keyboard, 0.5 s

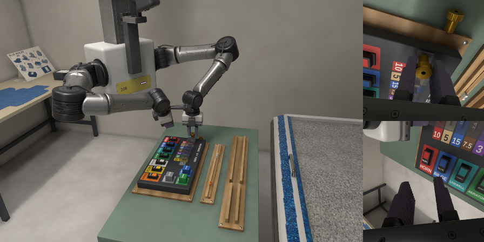R -69 529 1079, 18 81 56, 19 53 -82, 30. L 40 634 1165, 0 100 0, 99 0 -14, 22. Base. Camera 705, -1 44 90, 100 2 0

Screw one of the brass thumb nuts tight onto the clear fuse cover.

L> e13 z15
